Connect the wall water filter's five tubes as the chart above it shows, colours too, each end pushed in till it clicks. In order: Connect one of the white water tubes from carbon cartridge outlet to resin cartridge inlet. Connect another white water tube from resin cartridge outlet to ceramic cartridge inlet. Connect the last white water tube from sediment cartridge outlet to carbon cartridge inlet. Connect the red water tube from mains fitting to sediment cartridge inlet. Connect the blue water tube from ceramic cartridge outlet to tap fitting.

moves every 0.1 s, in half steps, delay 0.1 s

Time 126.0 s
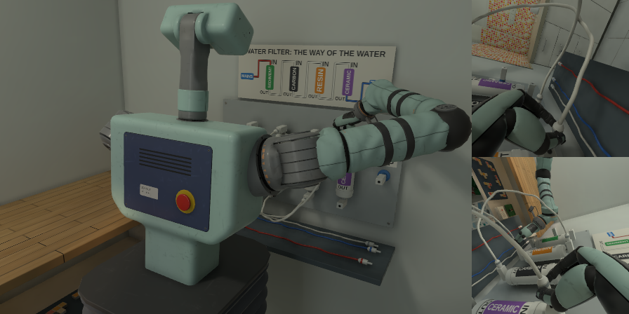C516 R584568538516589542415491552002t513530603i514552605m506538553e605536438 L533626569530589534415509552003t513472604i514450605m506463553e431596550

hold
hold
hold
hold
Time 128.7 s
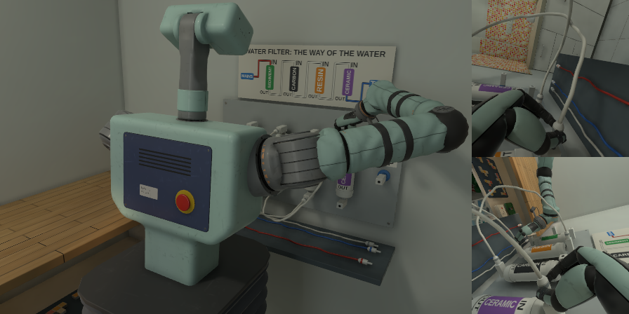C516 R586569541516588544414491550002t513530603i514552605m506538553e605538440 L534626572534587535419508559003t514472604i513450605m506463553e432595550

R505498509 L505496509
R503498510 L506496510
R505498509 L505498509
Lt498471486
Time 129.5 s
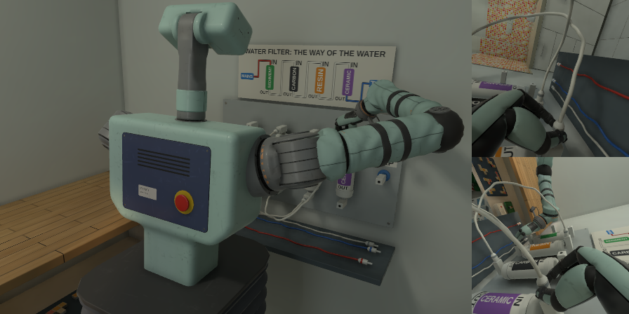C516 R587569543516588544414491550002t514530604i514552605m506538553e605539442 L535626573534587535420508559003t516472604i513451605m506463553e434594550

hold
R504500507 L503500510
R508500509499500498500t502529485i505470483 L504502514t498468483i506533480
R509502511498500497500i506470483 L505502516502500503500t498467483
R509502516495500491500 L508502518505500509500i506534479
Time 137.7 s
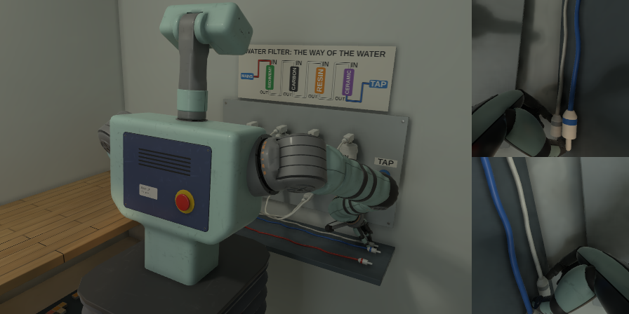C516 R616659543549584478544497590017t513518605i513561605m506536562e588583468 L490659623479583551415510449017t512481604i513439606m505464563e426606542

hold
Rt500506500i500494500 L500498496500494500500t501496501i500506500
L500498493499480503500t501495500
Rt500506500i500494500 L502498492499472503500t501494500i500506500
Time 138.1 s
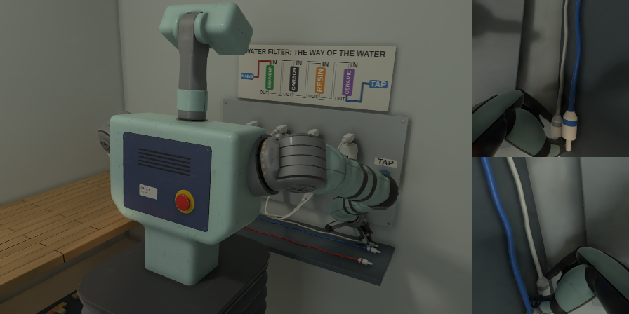C516 R616659543549584478544497590012t513522605i513557606m506536562e588583468 L490659623475584549418509443012t511478605i513443606m505464563e428607540

R501496497t500505500i500494500 L504498491499470503500t501494500i500506500
Rt499505500i500494500 L504498491498472504500t501495500i500506500
Rt500505500i501494500 L502498492499478503500t501495500i500507500
Rt500502499i500497499 L501496495498486501500t502494498i501507498m500500499
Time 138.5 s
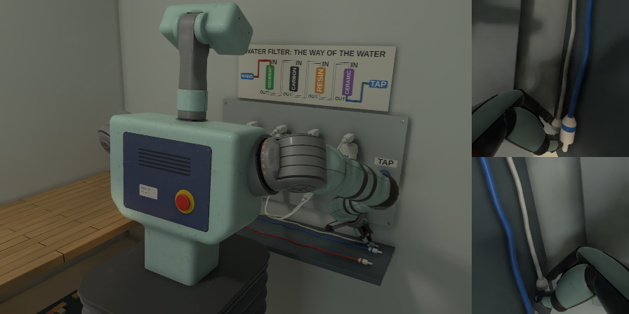C516 R616659543549584478544497590005t512526605i513552606m506536562e589583468 L490659621464583542431507428006t511474605i513447606m505464563e435610538

Rt501513495i502487495m500500499 Lt503483494i503518493m501500498
Rt503524490i504477489m500500497 Lt504473488i505526487m501500497
Rt504531485i506471484 Lt503480492i503518492
Ri506472485m500500497 Lt503486495i502512495m500500497
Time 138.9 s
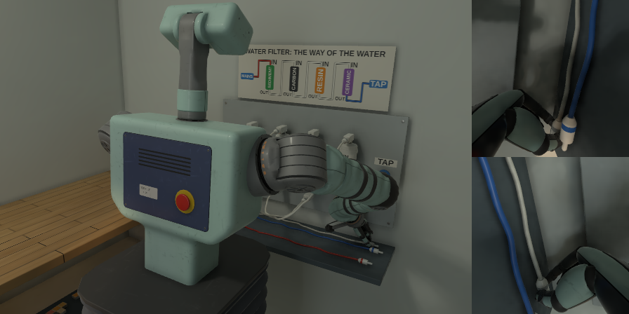C516 R616659543549584478544497590002t513528604i514550605m506536560e589583468 L490659621463584540433506426003t511473604i513450605m506464560e436610538

Rm500500497 Lm500500497
Rt504529486
Rm500500497 Lm500500497
hold
hold
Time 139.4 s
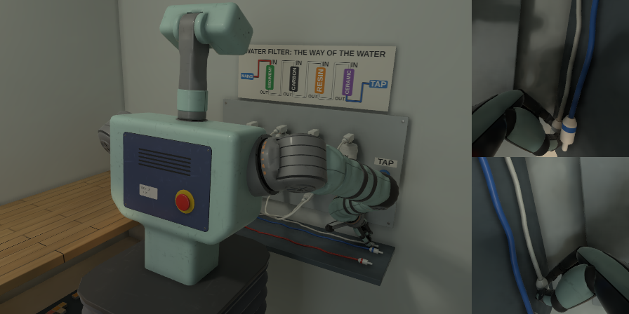C516 R616659543549584478544497590002t513528604i513550605m506536556e589583468 L490659621463584540433506426004t512473604i513449605m506463556e436610538

Rm500500497 Lm500500498
L500496496
hold
L499496498m500499498
Rm500501499
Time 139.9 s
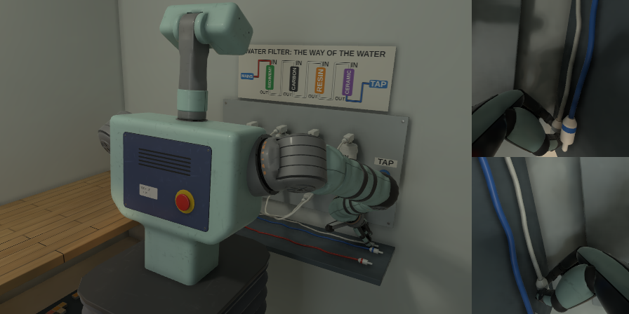C516 R616659543549584478544497590002t513528604i513550605m506537554e589583468 L490659621463584540433506426004t512473604i513449605m506463554e436610537

hold
hold
R496482493 L496482493
R493466488 L493466488
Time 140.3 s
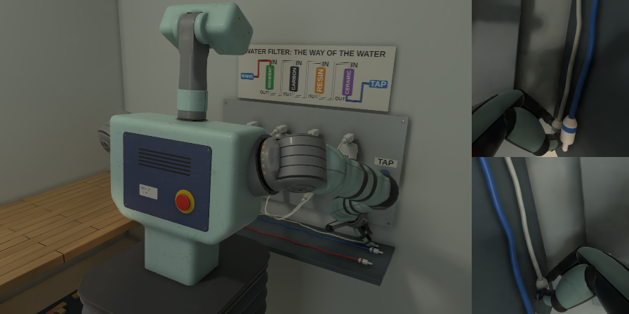C516 R616659543549584478544497590003t513528604i513550605m506538553e589583468 L490659621463584540433506426004t512473604i513449605m506462553e436610537

R488452479 L488452479
R481444467e531464473 L481444467t502483494i503516494e466510490
R468440449e536460463 L470440448t502480492i503518492e453518479
R459440434 L460442431t503477491i504521491e448526466
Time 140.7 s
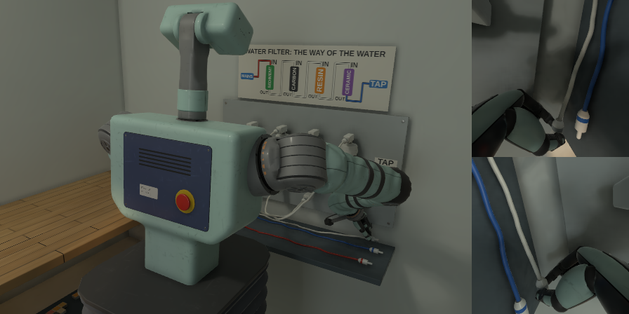C516 R613648537550584479544497590003t513528604i513550605m506538553e597574460 L487648615464584541433506426004t512473604i513450605m506462553e427613534

R452454421 L453458419t504475489i505524489e447532452
R448472414 L449474412501498502500t505472487i505526487e447532445
R445488414 L448490410t505471486i505527486e446530439
R445494414 L448500410e448526433
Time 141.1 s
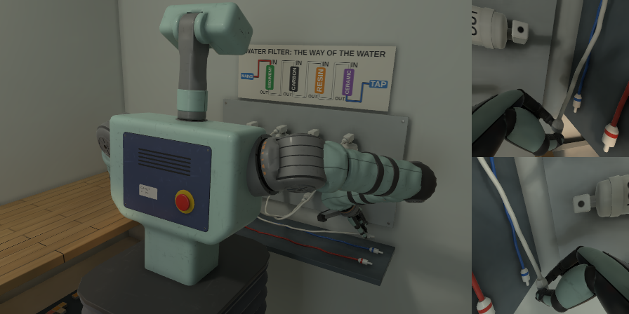C516 R603640523550584479544497590003t513528604i513550605m506538553e602571450 L478641599464584541432507427003t511472604i513450605m506462553e417619525

R445486414 L450502406498500501500e448520431
R446474418 L455502406498502501500e448514431
R454450432498496501500 L465500416498512504500e446502446
R464426449498490501500t506529486 L478496427498522504500e446490467
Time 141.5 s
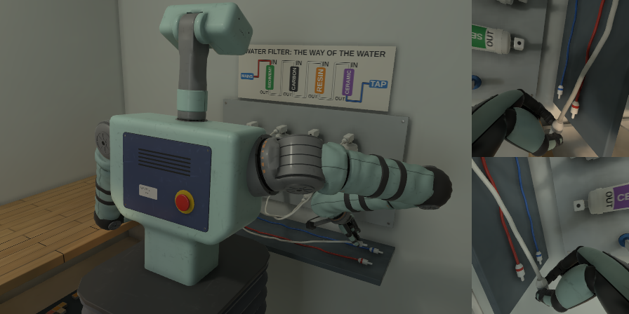C516 R590636503549584479543497590003t512528604i513550605m506538553e605568439 L467641577464584542431507428002t509471603i514450605m506462553e401623508

R477408476498480501500 L496492449496528505500t509473487i504527485
R489400497498472501500 L508490470496530505500
R493396508499468503500 L516488484496530505500
R492396514499468503500 L522486490496530505500
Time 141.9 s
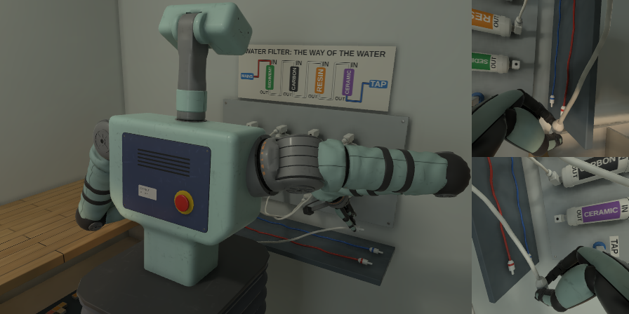C516 R586616499552585488527497596003t514528604i513550605m506538553e608554430 L467640568471583547417502444002t509471604i514450605m506462553e393619508

R485396518501468502500 L524484493496528505500
R478396522502468503500 L523484496498526504500
R472398523502470503500e494466482 L522486499498526504500
R465402523501470502500 L523486500498526504500t509478491i503521491
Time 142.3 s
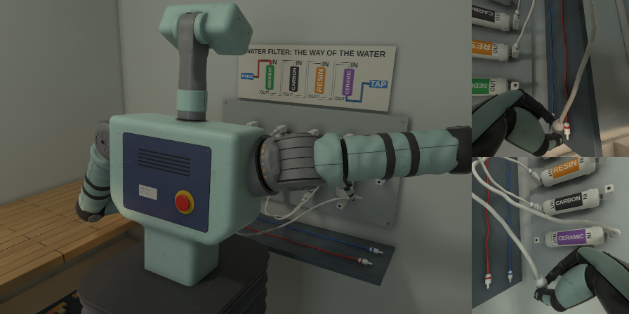C516 R582594504551586501503497600003t515528604i513550605m506538553e607542424 L472637567478583551407498463002t509471604i514450605m506462553e392615516

R459406526501470502500 L523488500497524502500t509477490i503521490
R456408528501472502500t502529486 L523488503497524502500t508480492i503519492
R452410528500472504500 L524486505498524504500t504486496i502512496m500500499
R449412532500470504500 L525486504498526504500t502484494i503515494
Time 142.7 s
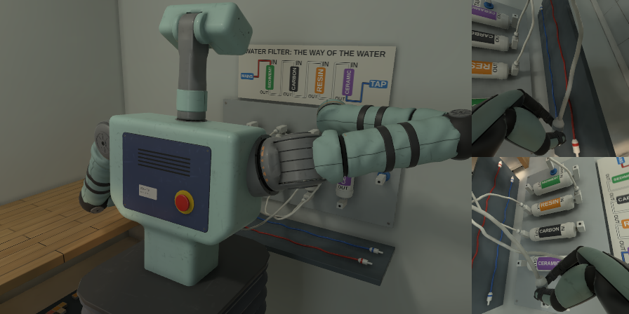C516 R574576509549586511484497599003t515528604i513550605m506538553e606536426 L477635567485584553402495479003t515472604i513450605m506462553e393612521

R449420536502468503500 L528484505497528502500t500487496i502512496
R451428540502466503500 L532484507498530504500t500485495i502514495
R458444543502464503500 L533484509498530504500t500482493i502517493
R467464547502464503500 L533482509496530505500t501479491i504519491m500500501
